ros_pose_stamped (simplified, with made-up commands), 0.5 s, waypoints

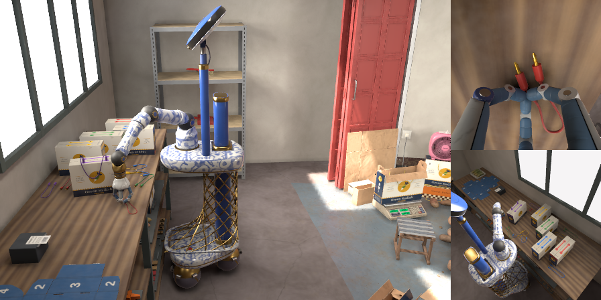R 392 513 5, -1 7 -100, -88 48 4, 0, tips 0 -8 133, 8 5 134, -6 3 134. Base. Camera -38 2438 1039, -6 -93 -36, -100 6 -1
pose: {position: {x: 0.3920, y: 0.5126, z: 0.0054}, orientation: {x: -0.510, y: 0.859, z: 0.033, w: 0.014}}
gripper: {position: 0.0005}
thumb: {thumb_x: 0.0000, thumb_y: -0.0078, thumb_z: 0.1327}
index: {index_x: 0.0082, index_y: 0.0049, index_z: 0.1337}
middle: {middle_x: -0.0064, middle_y: 0.0035, middle_z: 0.1343}
base: {forward: 0.0000, left: 0.0000, turn_left: 0.000}

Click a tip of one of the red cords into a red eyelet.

pose: {position: {x: 0.3920, y: 0.5122, z: 0.0399}, orientation: {x: -0.510, y: 0.859, z: 0.034, w: 0.014}}
gripper: {position: 0.0000}
thumb: {thumb_x: 0.0000, thumb_y: -0.0012, thumb_z: 0.1286}
index: {index_x: -0.0010, index_y: -0.0012, index_z: 0.1270}
middle: {middle_x: 0.0031, middle_y: -0.0016, middle_z: 0.1265}
base: {forward: 0.0001, left: -0.0001, turn_left: 0.000}
